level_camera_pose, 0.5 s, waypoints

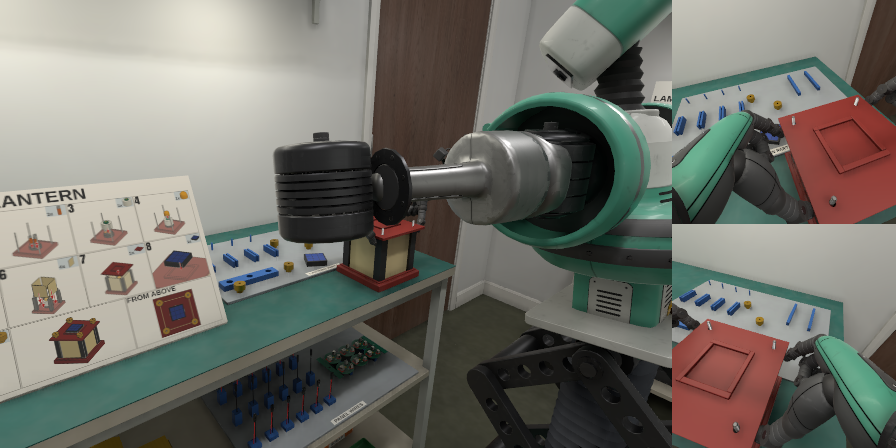R 181 292 954, -39 87 -30, -64 -2 76, 64, tips 18 -8 122, 19 97 126, 6 44 74, -10 40 66, -21 39 59. L 54 291 842, 38 86 34, 65 1 -76, 63, tips 18 8 122, 19 -96 127, 7 -44 74, -10 -40 66, -21 -39 59. Base. Camera 416, 1 30 95, 100 -4 0
R545573488461587470436498576064t500500500i500500500m500500500r500500500l500500500 L514573461538586534565501424063t500500500i500500500m500500500r500500500l500500500 B500500500

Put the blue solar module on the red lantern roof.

R547573489461587469435498576071t498497501i497508498 L512573460538586534564501424071t497503501i497492498
